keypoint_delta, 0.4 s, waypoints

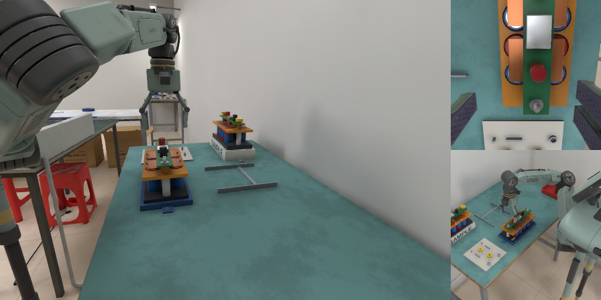R -166 123 639, 0 100 0, -96 0 -29, 94. Camera 284, 1 29 96, 100 -2 0

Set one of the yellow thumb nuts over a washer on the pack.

R487516629449501485553501516
